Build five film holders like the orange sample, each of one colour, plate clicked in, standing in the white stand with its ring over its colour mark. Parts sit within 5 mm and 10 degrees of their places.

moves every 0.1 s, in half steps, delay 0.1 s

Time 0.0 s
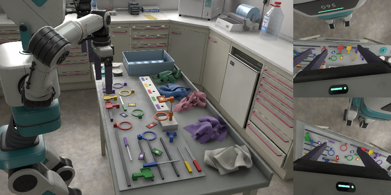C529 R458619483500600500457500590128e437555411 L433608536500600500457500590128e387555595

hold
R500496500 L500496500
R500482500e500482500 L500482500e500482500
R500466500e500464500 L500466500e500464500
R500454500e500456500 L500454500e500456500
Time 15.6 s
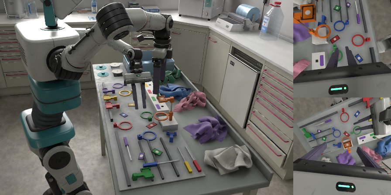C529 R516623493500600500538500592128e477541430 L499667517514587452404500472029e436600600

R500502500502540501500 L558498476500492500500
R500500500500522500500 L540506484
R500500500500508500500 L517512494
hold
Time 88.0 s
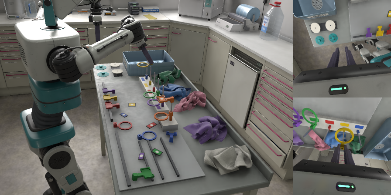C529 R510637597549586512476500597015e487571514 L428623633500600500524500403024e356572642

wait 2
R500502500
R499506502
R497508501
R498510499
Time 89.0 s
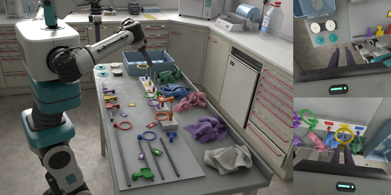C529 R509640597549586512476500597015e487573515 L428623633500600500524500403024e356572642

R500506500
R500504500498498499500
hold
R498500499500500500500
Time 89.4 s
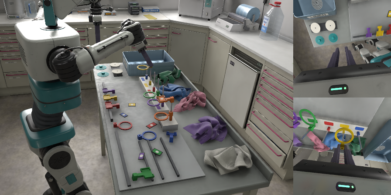C529 R509642597549586512475501597015e487573515 L428623633500600500524500403024e356572642

hold
hold
R500518500501500498500
R500540500
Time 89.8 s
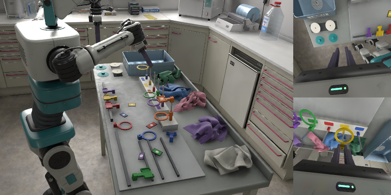C529 R509642597549586513475500597015e487573515 L428623633500600500524500403024e356572642

R500560500500500496500
R500570500
R498570499502500497500
R498558499502500497500
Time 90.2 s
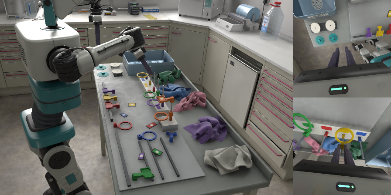C529 R509655597551585513475501597015e487579516 L428623633500600500524500403024e356572642

R498540499
R500524500500500500510
R500510500500500500509
R500504500
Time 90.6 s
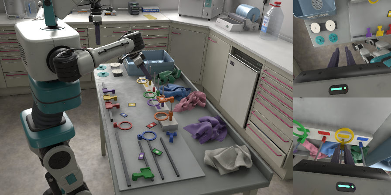C529 R509663597552584513475500597015e487583517 L428623633500600500524500403024e356572642

hold
hold
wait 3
R494494499
R484486495
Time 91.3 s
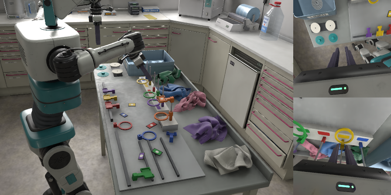C529 R509663597553584513475500597024e487584517 L428623633500600500524500403024e356572642

R469472493
R455460490
R438440486499500506500
R426432479496500514505
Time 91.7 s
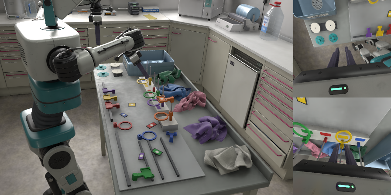C529 R503658595553584514475500597024e487579517 L428623633500600500524500403024e356572642

R423458461496500519500
R424498441496500519500
R421528425496502519500
R417542420495502520500
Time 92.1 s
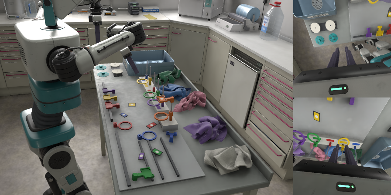C529 R487649587543590512475499597027e489573512 L428623633500600500524500403024e356572642

R413550420492500521500
R415556424493500519500
R428558436495500516500
R445554451497500512500
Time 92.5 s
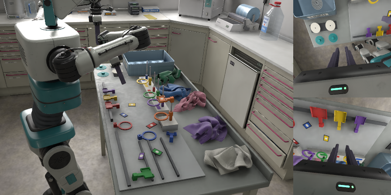C529 R469659570530595509475499597029e494576507 L428623633500600500524500403024e356572642

R468540472
R487524487
R497512498
hold
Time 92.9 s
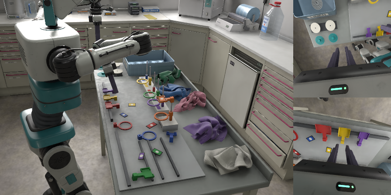C529 R461668563525596508475499597029e495581507 L428623633500600500524500403024e356572642

R500500500
hold
hold
R500516500
R500532500
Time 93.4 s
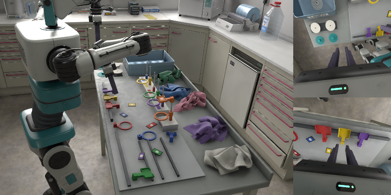C529 R461669563525597507475499597029e495581507 L428623633500600500524500403024e356572642

R498540499
R500538500
R500530500
R500520500
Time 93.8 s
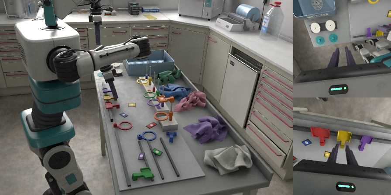C529 R461677563525597507475499597029e494586508 L428623633500600500524500403024e356572642

R500510500
hold
hold
R500500500500500500471
hold
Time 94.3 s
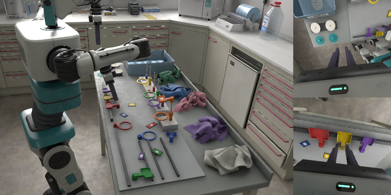C529 R461679563525597507475499597029e494588508 L428623633500600500524500403024e356572642

hold
hold
hold
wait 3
R500490500
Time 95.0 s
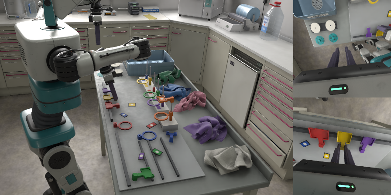C529 R461679563525597507475499597015e494588508 L428623633500600500524500403024e356572642

R502474501
R508442507
R520414514
R544402528
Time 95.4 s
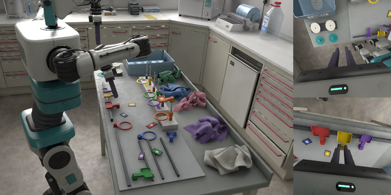C529 R461672563525597508475499597015e495584507 L428623633500600500524500403024e356572642

R562404544
R576412552499502497500
R585418557
R589426562
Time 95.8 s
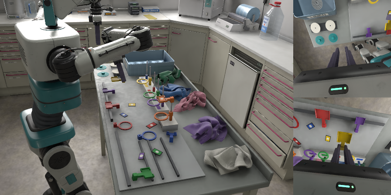C529 R474652572525597507476499597015e495574504 L428623633500600500524500403024e356572642

R592434564
R596444566500500496500
R597454567
R587480561
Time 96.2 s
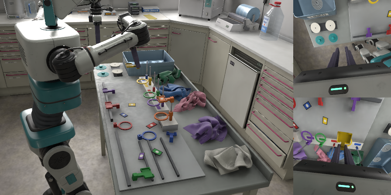C529 R494637586526596506476500597015e491571508 L428623633500600500524500403024e356572642

R571504549
R543516530
R516520512
R505514503
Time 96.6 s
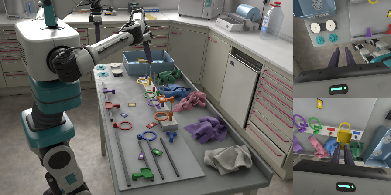C529 R508636596526596506476500597015e485574517 L428623633500600500524500403024e356572642

hold
R500502500
hold
hold
hold
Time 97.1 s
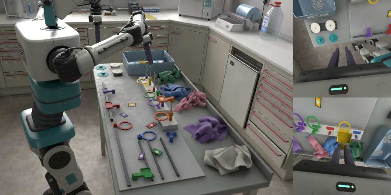C529 R509637596527596507476500597015e486575517 L428623633500600500524500403024e356572642

R500504500
R499508502
R499510502501498498500
R500510500
R501510498500500500500
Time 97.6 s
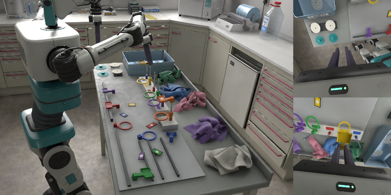C529 R508639597528596507475500597015e486576517 L428623633500600500524500403024e356572642

R502510501
R499510502
R500508500
R500508500
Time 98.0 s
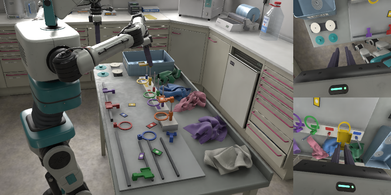C529 R509641597528596507475500597015e486577517 L428623633500600500524500403024e356572642

R500510500
R500510500
R500510500
R500510500
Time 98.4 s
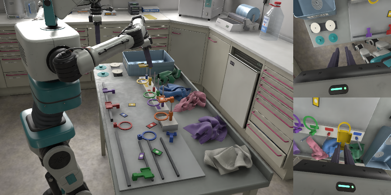C529 R509643597528596507475500597015e486578517 L428623633500600500524500403024e356572642

R500512500
R500508500500500500510
R500504500500500500509
hold
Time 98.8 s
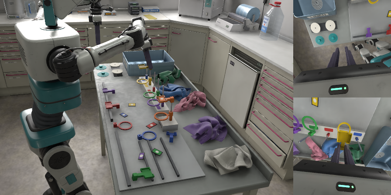C529 R509645597528596507475500597015e487579517 L428623633500600500524500403024e356572642

hold
hold
hold
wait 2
R497490498
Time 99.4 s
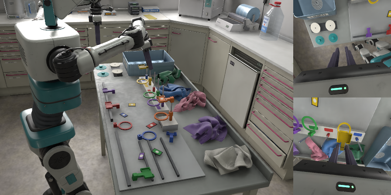C529 R509645597528596507475500597024e487579517 L428623633500600500524500403024e356572642

R493476496
R482454487499494502500
R470440475498484503500
R457450447498462508500
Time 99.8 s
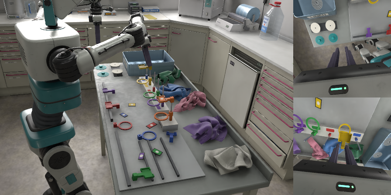C529 R506638595527596508472500596024e487576515 L428623633500600500524500403024e356572642

R448478420495440513530
R449508402492428514500
R449532398487424513500
R450556400486422512500
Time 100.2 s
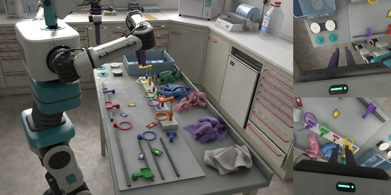C529 R495635577515598513433500574024e498572497 L428623633500600500524500403024e356572642

R454572405484422511500
R463586413483422509500e521542445
R471596424483424506500e513542466
R479600446484436504500
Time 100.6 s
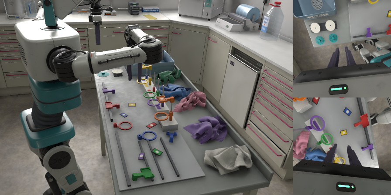C529 R487651557502600507403501525053e505580481 L428623633500600500524500403024e356572642

R486596464487452502500
R492572482493474500500
R496544491497490501500
R499522497
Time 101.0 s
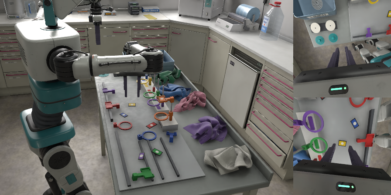C529 R484669550500600500400500495054e506589479 L428623633500600500524500403024e356572642

hold
hold
hold
hold
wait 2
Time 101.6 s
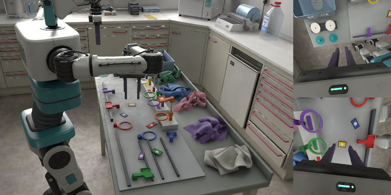C529 R484671550500600500400500494054e506591479 L428623633500600500524500403024e356572642

R499516502
R499532502
R499540502
R502540501
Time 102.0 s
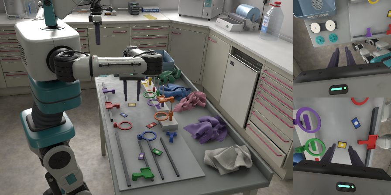C529 R484675550500600500400500494054e506593480 L428623633500600500524500403024e356572642

R500530500
R500518500
R500510500
hold
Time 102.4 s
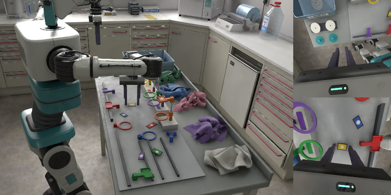C529 R484681551500600500400500494054e506596481 L428623633500600500524500403024e356572642

hold
R500500500500500500483
hold
hold
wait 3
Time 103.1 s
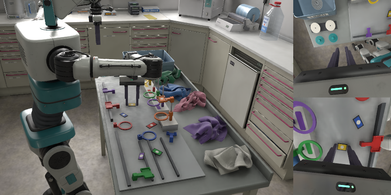C529 R484681551500600500400500494040e506596481 L428623633500600500524500403024e356572642

hold
hold
R500490500
R500474500500502500500
R492442502500510500500
